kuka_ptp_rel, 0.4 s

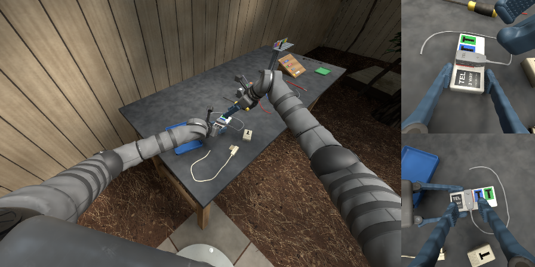R joints 64 7 -48 55 -141 90 -63, 718 20 119, 20 51 -84, 93 -37 0, 38. L joints 43 26 -61 89 32 -55 -124, 701 64 22, 75 -29 -60, -36 -93 0, 59. Camera 97 18 625, 66 16 -74, 23 -97 0

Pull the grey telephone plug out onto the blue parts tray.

R: PTP_REL {A1 -0.16, A2 -5.97, A3 0.19, A4 -11.57, A5 1.27, A6 -6.77, A7 -3.57}
L: GRIP(49.0)
